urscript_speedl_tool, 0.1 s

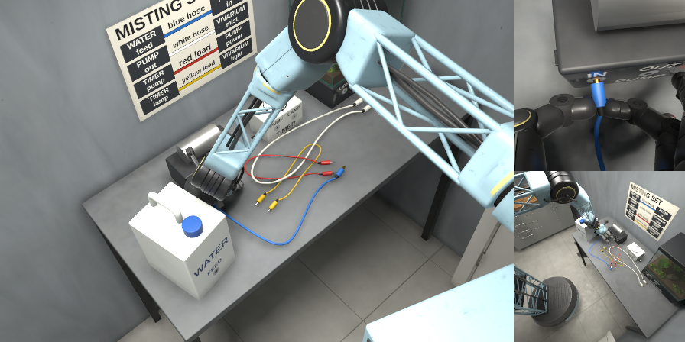R -231 1073 813, -26 83 50, 87 -3 49, 6, tips 0 -15 155, 30 95 176, 0 14 157, -30 96 176. Camera 1106, -6 78 63, 100 8 0

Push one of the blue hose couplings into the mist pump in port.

speedl(in_tool([-0.031, 0.008, -0.027, 0.00, 0.00, 0.00]), a=5)
rq_move(255)
set_thumb([0.000, 0.000, 0.000])
set_index([0.000, 0.000, 0.000])
set_middle([0.000, 0.000, 0.000])
set_ring([0.000, 0.000, 0.000])
